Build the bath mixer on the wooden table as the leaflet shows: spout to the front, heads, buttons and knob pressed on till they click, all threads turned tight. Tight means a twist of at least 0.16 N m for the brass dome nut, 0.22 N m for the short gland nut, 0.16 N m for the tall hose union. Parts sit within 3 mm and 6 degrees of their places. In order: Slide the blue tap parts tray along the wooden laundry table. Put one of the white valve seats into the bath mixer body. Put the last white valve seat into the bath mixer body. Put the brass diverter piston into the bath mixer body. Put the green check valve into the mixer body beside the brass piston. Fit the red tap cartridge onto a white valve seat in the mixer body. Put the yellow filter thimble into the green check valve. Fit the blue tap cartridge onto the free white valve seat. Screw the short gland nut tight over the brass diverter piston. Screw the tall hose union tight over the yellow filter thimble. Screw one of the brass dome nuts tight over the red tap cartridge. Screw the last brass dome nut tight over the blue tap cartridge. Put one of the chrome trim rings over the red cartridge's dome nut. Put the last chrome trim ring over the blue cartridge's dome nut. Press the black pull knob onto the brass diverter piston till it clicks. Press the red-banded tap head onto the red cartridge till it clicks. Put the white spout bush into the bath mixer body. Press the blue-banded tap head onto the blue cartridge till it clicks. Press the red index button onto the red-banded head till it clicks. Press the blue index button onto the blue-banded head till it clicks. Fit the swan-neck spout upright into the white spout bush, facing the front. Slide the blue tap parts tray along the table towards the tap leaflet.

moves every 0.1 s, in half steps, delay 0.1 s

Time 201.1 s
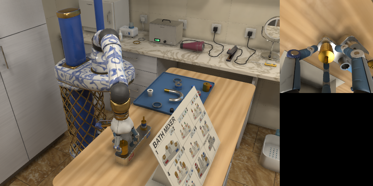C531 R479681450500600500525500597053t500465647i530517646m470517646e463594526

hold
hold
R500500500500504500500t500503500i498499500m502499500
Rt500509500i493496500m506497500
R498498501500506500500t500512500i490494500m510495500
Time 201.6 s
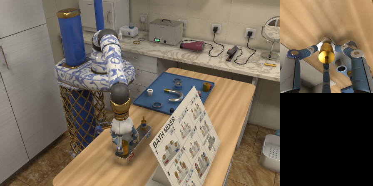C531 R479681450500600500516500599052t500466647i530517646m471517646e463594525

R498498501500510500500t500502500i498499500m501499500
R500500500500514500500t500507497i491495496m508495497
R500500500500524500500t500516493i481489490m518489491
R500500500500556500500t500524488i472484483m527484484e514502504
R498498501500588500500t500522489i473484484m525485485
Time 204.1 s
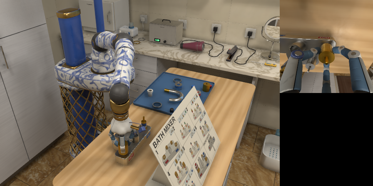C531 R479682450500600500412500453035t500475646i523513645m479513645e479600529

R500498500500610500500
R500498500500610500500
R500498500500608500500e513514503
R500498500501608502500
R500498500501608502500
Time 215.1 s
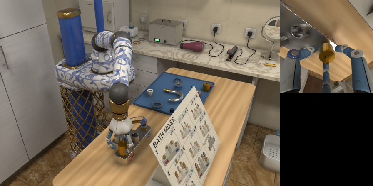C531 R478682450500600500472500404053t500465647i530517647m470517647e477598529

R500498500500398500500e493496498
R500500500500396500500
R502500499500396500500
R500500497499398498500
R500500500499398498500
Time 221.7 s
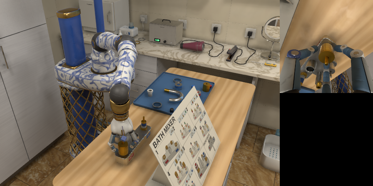C531 R479682450500600500407500536051t500466646i529517647m472517646e481603530

R500484500
R501464502
R504438505500496500500
R510420512500492500500
R528424534500480500500
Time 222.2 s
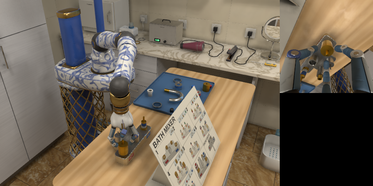C531 R480673451500600499406500534051t500466646i529517647m471517646e481599531

R547442555500470500500
R559466570500464500500
R564486577501462502500e550454568
R568500581503460500500e547462568
R568508581503460500500
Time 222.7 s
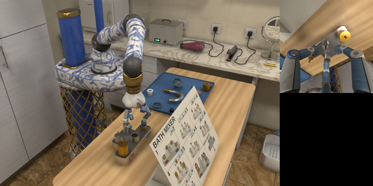C531 R493662467500600499400500506051t500466646i529517647m471517646e490584545

R565510581501462502500
R566510578501462502500
R566510578501462502500
R566510578500462500500
R567510580502462499500
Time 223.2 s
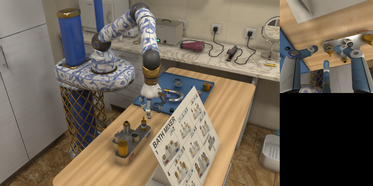C531 R511665488500600499404500470051t500466646i529517647m471517646e499575562

R567510580503462500500
R564510577501464502500e516490551
R566510578500464500500e514490553
R564510579500462500500e510490548
R564510579502462499500e510492544
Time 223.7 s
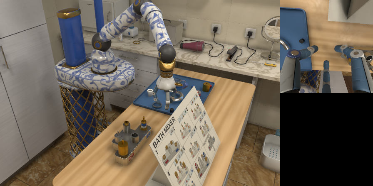C531 R529668509500600499421499439051t500466646i529517647m471517646e502570577

R566510578502462499500
R566510578501462502500
R564510577501462502500
R564510577500462500500
R567510580502462499500
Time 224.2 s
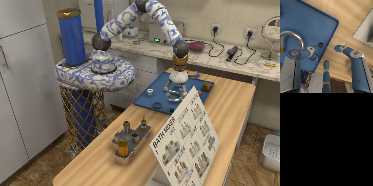C531 R546671530500600499447499415051t500466646i529517647m471517646e505569588

R564510579502462499500
R564510577502464499500
R566510578502462499500
R567510580500462500500
R564510577500462500500
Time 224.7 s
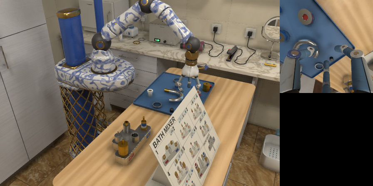C531 R564674551500600500480500402051t500466646i529517647m471517646e509572596

R564510577502462499500
R564512579502462499500
R566510578500464497500e521532529
R566510578500462497500
R564512577502462499500
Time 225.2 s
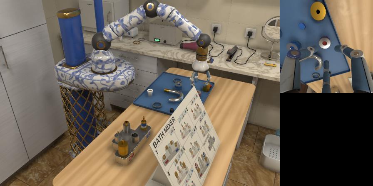C531 R582676573500600500515500401051t500466646i529517647m471517646e514579604

R563514575500464500500
R556518566500468500500
R545520553502474499500
R529520533503486497500
R514516517500494497500
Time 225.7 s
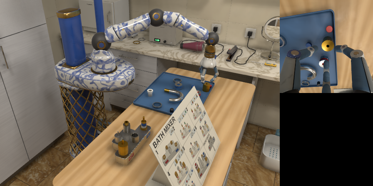C531 R596681590499600500542500409051t500466646i529517647m471517646e521592607

R505508506
hold
hold
hold
R500500500
hold
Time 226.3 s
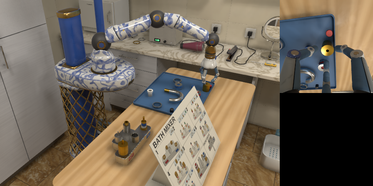C531 R598683591500600500544500410051t500466646i529517647m471517646e522595608

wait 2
R500508497
R503518495
R503528495501500502500
R502534496
R502530499
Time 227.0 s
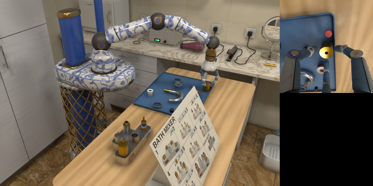C531 R598687590500600500544500410051t500466646i529517647m471517646e523598607

R500520500
R500510500
hold
hold
Rt500502500i498499500m502499500
Rt500508500i493496500m507496500
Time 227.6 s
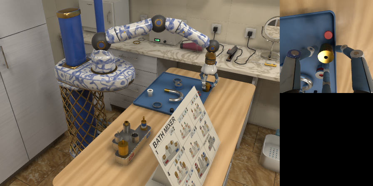C531 R598691590500600500544500410051t500466646i529517647m471517646e524601606

Rt500511500i490494500m510494500
Rt500505499i492495498m507496498
Rt500512495i483490492m516490492
Rt500520490i474485484m526485484
R498496501t500522489i473485483m527485484
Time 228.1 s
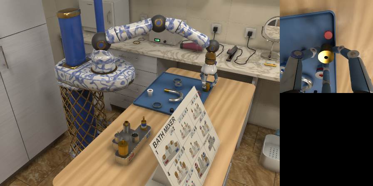C531 R598691590500600500544500410036t500473646i523512646m477512646e524601606

R497482500t500521490
R496466495i474486485
R481452479500496500500
R463444460500490500500
R446452446500478500500
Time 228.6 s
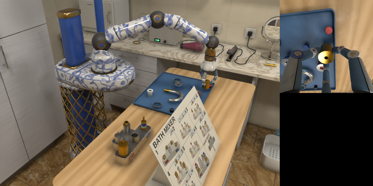C531 R596684587500600500546500411035t500474645i522512646m478512645e522595606

R439464437500468500500
R435474432500462500500e467440475
R431480430501462502500
R431484430500462503500
R432484429498462501500
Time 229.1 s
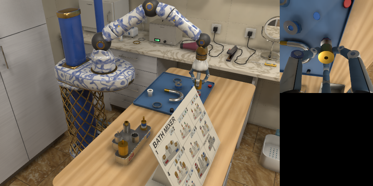C531 R579676570500600501570500429035t500474645i522513646m478512645e513577600

R434484430500462500500
R432484429500462500500
R434484430500462503500
R434484430500462503500
R432484432500462500500
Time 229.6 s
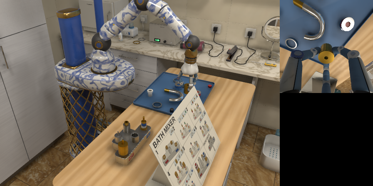C531 R561672551500600500591500458035t500474645i522513646m478512645e503567589

R432484432500462500500
R435484432500462500500
R435484429500462500500
R434484430500462500500
R432484432498462501500e471490470
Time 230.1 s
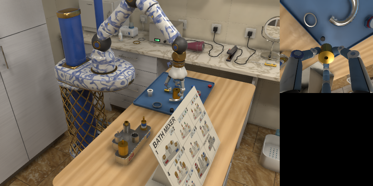C531 R543668532501600500600499493035t500474645i522513646m478512645e493560578

R435484432498462501500
R435484432500462500500
R432484429500462500500
R432484429500462500500
R434484430498462501500
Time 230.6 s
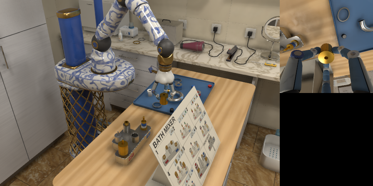C531 R524664514501600500596499528035t500474645i522513646m478512645e483558569

R435486432498462501500
R434486430500462500500
R435488432500464500500
R439494437500466500500m527487485
R450500448500472500500
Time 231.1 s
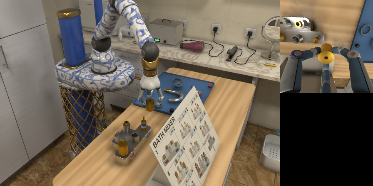C531 R507661495500600500581500559035t500474645i522513646m478512645e474558560

R467508465500484500500
R482510481
R492508493
hold
hold
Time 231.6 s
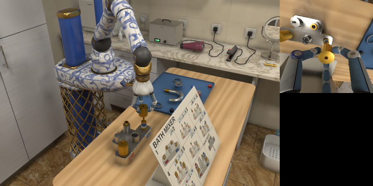C531 R500662489500600501574499567035t500475645i522513646m478513646e471561554

R501498502
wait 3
R500500500
R502502499
R502504499
R502506499
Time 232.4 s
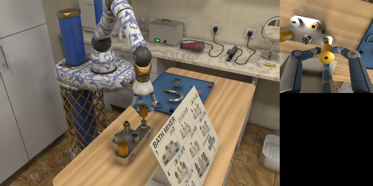C531 R500663489500600501575500567035t500475645i522513646m478513646e471561554

R502506499
R502508499
R500508500
R500510500
R500510500
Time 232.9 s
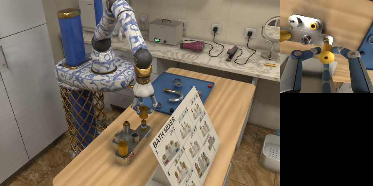C531 R501665489500600501575500567035t500475645i522513646m478513646e472562553

R500510500
R501510502
R501510502
R500510500
R500510500
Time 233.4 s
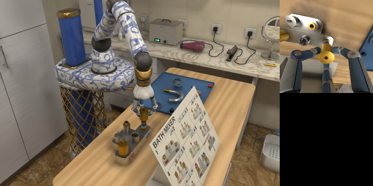C531 R501668489500600501575500567035t500475645i522513646m478513646e473563552

R500510500
R500510500
R498510501
R498510501i473486484m527486484
R500510500
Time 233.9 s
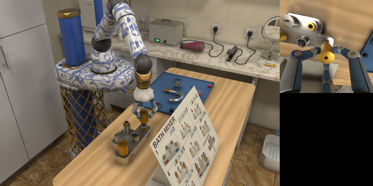C531 R501671489500600501575500567035t500475645i522513646m478513646e473564551

R500510500
R500510500
R500508500
R500508500
R500510500
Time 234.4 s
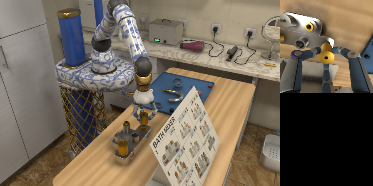C531 R501674489500600501574500567035t500475645i522513646m478513645e474565550

R500510500
R500510500
R498510501
R498510501
R500510500
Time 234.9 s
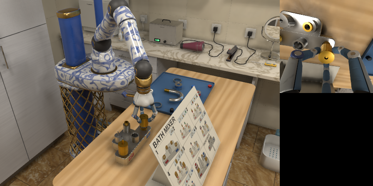C531 R501677489500600501574500567035t500475645i522513646m478513645e474567549

R500510500
R500510500e508504501
R500510500
R500510500
R500510500
